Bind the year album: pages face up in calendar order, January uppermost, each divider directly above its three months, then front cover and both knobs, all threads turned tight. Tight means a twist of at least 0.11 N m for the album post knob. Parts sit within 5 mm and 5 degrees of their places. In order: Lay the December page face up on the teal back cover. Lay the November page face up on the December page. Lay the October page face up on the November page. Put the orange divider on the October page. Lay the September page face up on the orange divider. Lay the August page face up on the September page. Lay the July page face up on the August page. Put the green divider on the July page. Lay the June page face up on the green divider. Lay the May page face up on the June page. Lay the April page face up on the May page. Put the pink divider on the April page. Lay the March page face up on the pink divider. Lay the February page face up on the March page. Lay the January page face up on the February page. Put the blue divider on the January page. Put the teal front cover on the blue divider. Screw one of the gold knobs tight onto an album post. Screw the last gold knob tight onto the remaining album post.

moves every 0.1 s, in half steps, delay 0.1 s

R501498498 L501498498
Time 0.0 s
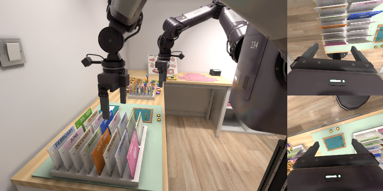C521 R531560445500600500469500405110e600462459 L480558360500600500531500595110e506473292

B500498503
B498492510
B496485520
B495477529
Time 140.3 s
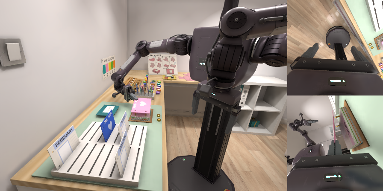C521 R496596470561516423503597522001e506518528 L559566355506598517440490579110e625481323

R502500500
hold
hold
R504500499
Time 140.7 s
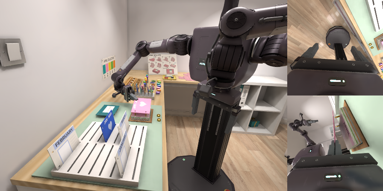C521 R496596469561516423503597522001e505518527 L559566355506598517440490579110e625481323

R503506497
R503514497
R504520499
R502522500
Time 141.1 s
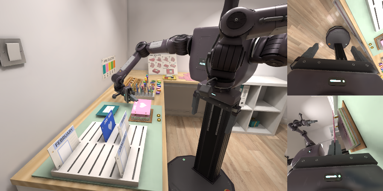C521 R496599469561516423503597522001e505520526 L559566355506598517440490579110e625481323

R502520500500500500525
R504512499
R504504499
hold
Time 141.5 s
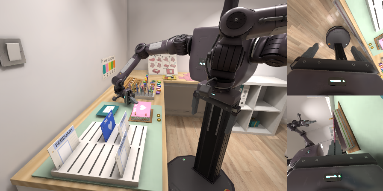C521 R496603469561516423503597522007e504522525 L559566355506598517440490579110e625481323

hold
hold
R500498502
R496498509
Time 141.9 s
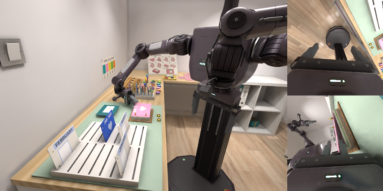C521 R496603469561516423503597522026e504522525 L559566355506598517440490579110e625481323

R492498518
R484498530
R480498537
R483498533
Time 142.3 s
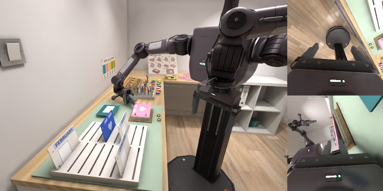C521 R492603476561516423503597522026e502521522 L559566355506598517440490579110e625481323

R489498523
R496496511
hold
hold
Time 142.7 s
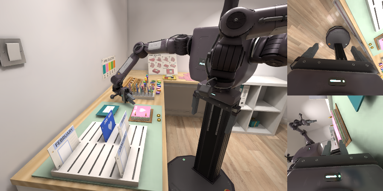C521 R490602479561516423503597522026e501520521 L559566355506598517440490579110e625481323

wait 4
R503498497
hold
hold
hold
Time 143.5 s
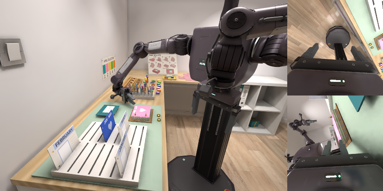C521 R490602478561516423503597522026e501520521 L559566355506598517440490579110e625481323

R502492489499498506494
R500488475499498515500
R499482459500498525500
R498476447499496533500
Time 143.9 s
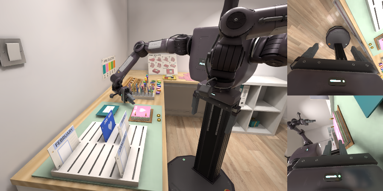C521 R490601473560522423492597522020e503518525 L559566355506598517440490579110e625481323

R497472441500496537500
R496472439500496537500
R494472438498496537500
R491472436498496537500
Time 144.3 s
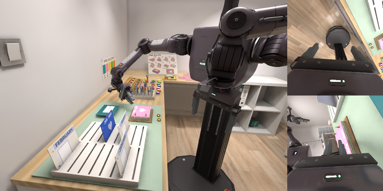C521 R488595460555538425465591521020e510513534 L559566355506598517440490579110e625481323

R492474438498496537500
R494476438498496537500
R494478438500496537500
R494480438500496537500
